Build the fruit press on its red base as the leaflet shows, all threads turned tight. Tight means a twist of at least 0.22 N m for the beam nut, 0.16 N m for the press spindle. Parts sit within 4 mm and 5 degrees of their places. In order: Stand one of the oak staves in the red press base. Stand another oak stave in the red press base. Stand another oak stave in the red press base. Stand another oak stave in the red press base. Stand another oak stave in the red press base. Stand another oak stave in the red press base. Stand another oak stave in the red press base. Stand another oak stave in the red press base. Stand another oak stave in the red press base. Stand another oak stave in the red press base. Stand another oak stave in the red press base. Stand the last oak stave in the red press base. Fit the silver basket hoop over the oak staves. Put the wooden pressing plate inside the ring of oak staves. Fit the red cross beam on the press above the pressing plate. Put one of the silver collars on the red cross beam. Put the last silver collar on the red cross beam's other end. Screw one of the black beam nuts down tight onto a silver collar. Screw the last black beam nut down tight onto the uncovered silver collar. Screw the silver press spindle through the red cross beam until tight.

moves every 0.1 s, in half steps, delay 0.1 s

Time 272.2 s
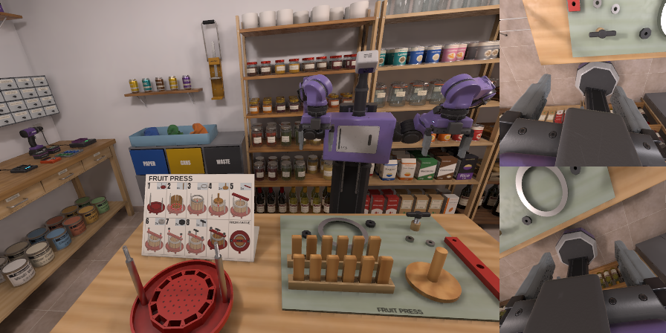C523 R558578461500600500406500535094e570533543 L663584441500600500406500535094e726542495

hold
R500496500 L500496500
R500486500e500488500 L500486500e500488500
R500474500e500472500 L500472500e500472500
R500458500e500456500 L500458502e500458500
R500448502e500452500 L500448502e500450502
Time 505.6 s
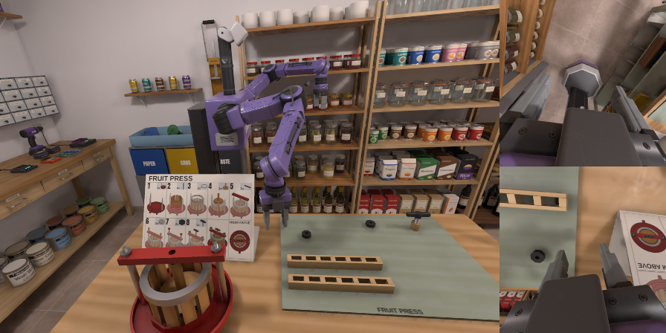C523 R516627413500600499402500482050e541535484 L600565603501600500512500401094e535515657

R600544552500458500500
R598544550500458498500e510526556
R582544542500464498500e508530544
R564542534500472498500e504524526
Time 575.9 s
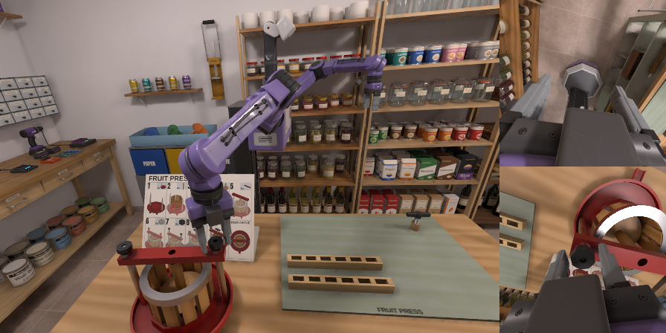C523 R473597360500600500413500450048e522518424 L658566568501600499495500400094e604515632

R500500500500372500500
R500500500500372500500e488488506
R500500502500372500500
R500498502500376500500
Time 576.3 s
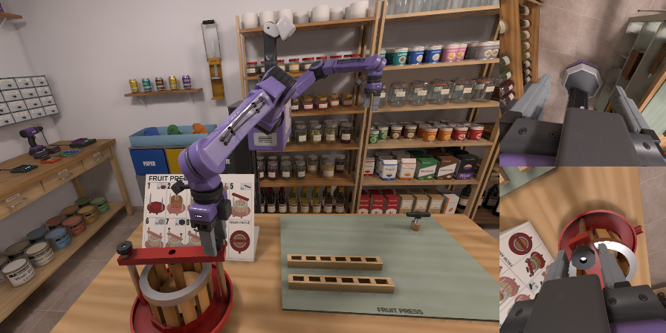C523 R473597360500600500479500402048e519516425 L658566568501600499495500400094e604515632

R500500500500406500500
R500500500500440500500
R500500500500472500500
hold
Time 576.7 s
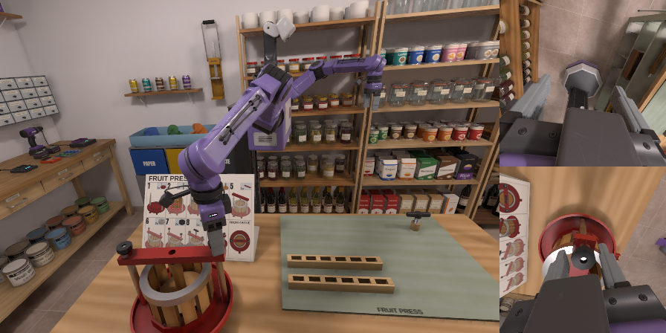C523 R473597360500600500534500406048e516514426 L658566568501600499495500400094e604515632

hold
R500500500498502500475
hold
R498500502500500500500
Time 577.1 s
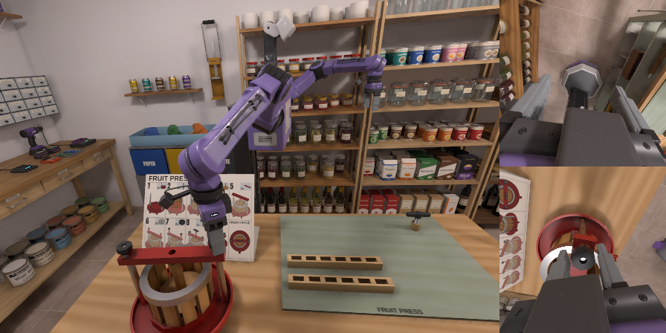C523 R473597360500600499536499407033e516513427 L658566568501600499495500400094e604515632

hold
R498500502500508500500e508506498
R498500502500546500500
R500500502500590500500
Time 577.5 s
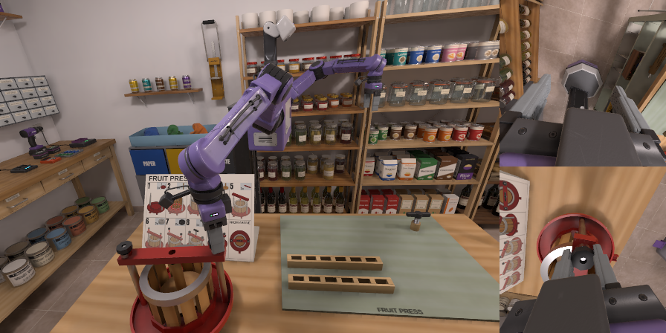C523 R473597360501600499533499406033e516513427 L658566568501600500495500400094e604515632

R500500502500620500500
R500500502500628500500e520514492
R498500502500628500500
R498500502500628500500
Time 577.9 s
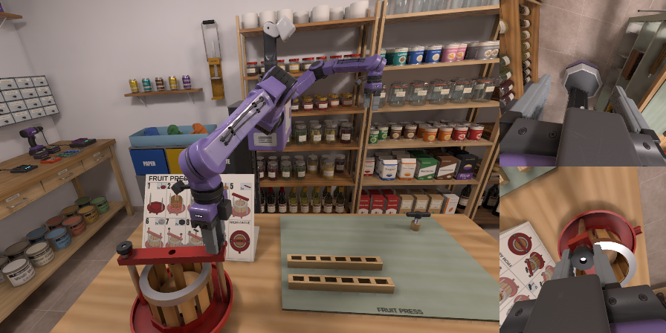C523 R473597360500600499460499408033e520515426 L658565568501600500495500400094e604515632

R498500502500630500500
R498500502500630500500e514516494
R500500504500630500500
R500500504500628500500
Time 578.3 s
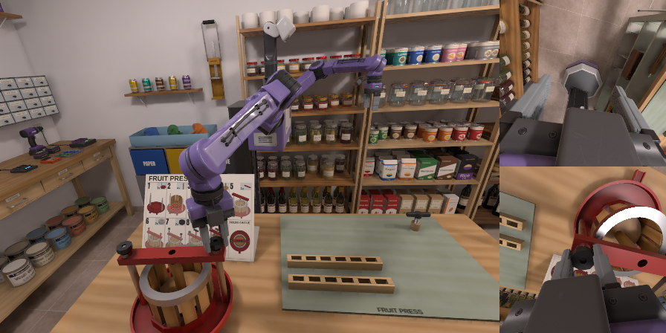C523 R473597360499600499405499469033e522518425 L658566568501600500495500400094e604515632

R500500504500628500500
R500500504500628500500e508512494
R500500504500630500500
R500500504500630500500
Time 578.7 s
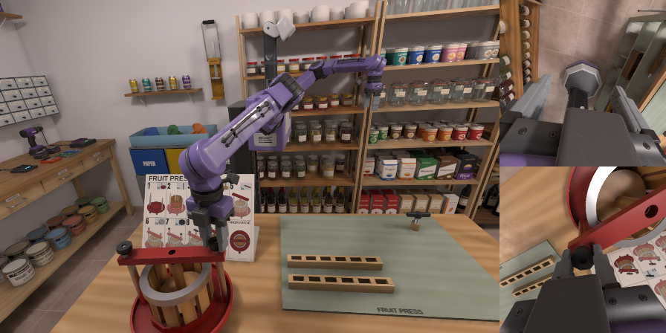C523 R473597360499600500413499549033e524520424 L658566568501600500495500400094e604515632

R500500504500628500500e506510496
R500500504500628500500
R502500502500628500500
R502500502500630500500e506508496
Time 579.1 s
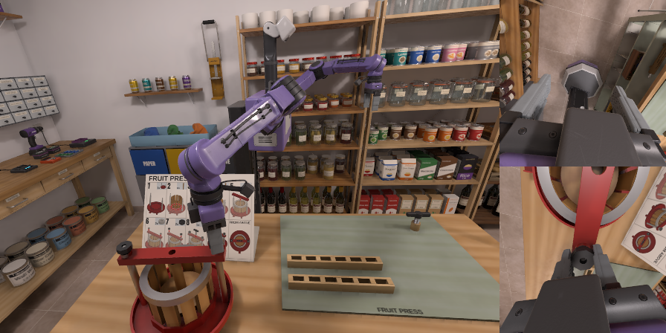C523 R473597360500600501478499598033e525522423 L658566568501600500495500400094e604515632

R502500502500630500500
R502500502500628500500
R502500502500628500500e506508498
R502500502500622500500
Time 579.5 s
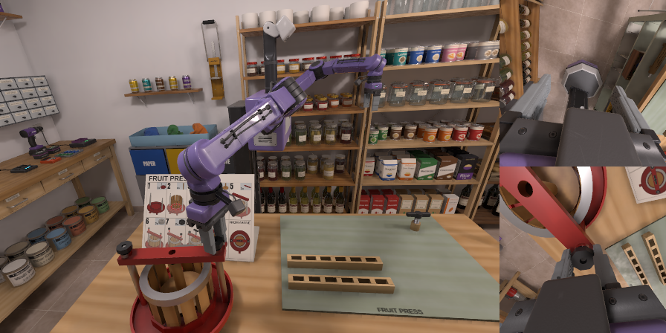C523 R473598360500600501558499581033e525523423 L658566568501600499495500400094e604515632

R500500500500594500500
R500500500500560500500
R500500500500530500500
hold
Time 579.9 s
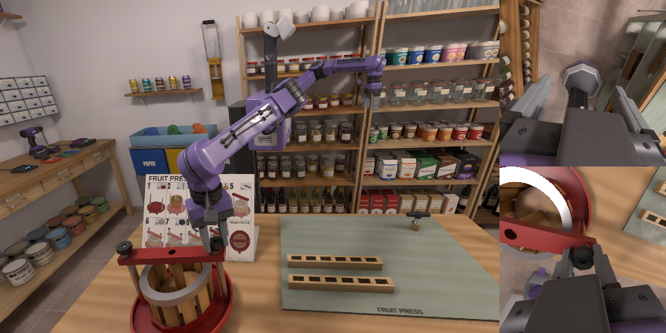C523 R473598360501600501592499538033e526524422 L658566568501600499495499400094e604515632

hold
hold
R502498500500500500515
hold
hold
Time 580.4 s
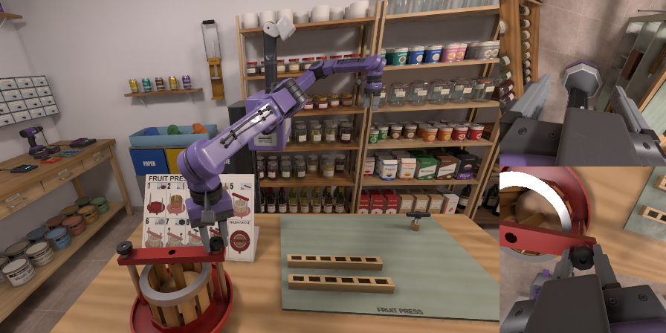C523 R473598360501600500593499536037e526524422 L658566568501600499495500400094e604515632

hold
R498500502500474500500
R498500502500430500500e500500500
R498500500500392500500
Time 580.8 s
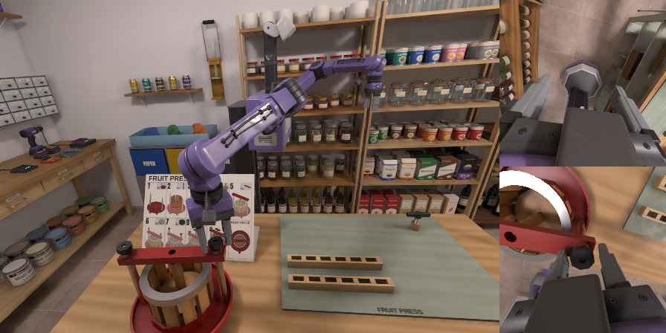C523 R473597360501600501592499540048e526523422 L658566568501600499495500400094e604515632

R500500500500376500500
R500500500500372500500e498496502
R500500500500370500500
R500500502500370500500
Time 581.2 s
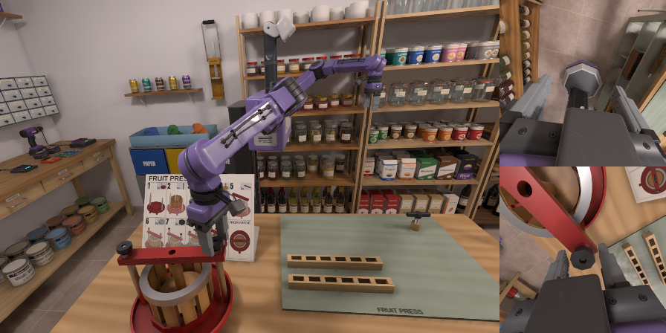C523 R473597360500600501541499591048e525523423 L658566568501600499495500400094e604515632

R500500500500372500500e498494502
R500500500500372498500
R500500500500372500500
R500500500500370500500e496494502
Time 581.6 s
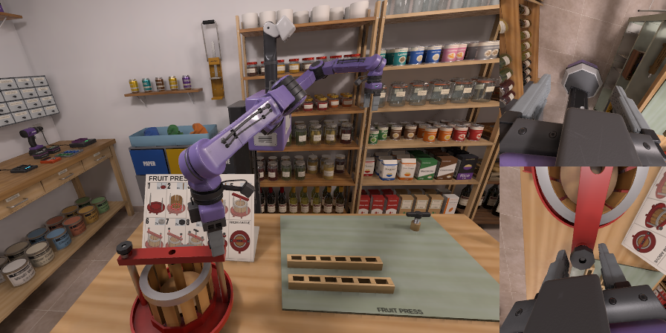C523 R473597360500600500459499591048e525521423 L658566568501600499495500400094e604515632

R500498500500370500500
R500498500500372500500
R500500500500372500500e494492504
R500500502500372500500
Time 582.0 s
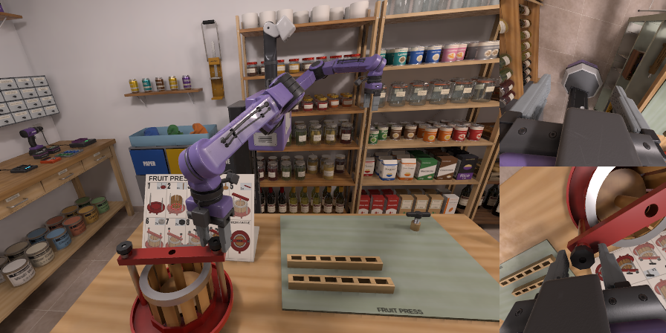C523 R473597360500600500405500531048e523520424 L658566568501600499495500400094e604515632

R500500500500372500500
R500498500500372500500
R500500500500370500500e492490504
R500500500500386500500
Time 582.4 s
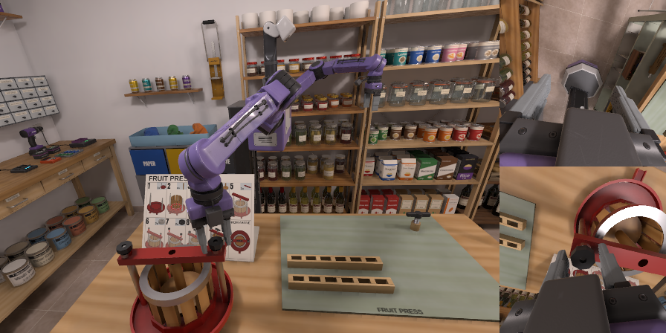C523 R473598360500600500413500450048e521518424 L658566568501600499495500400094e604515632

R500500500500414502500
R502500500500448500500
R500498500500476500500
hold
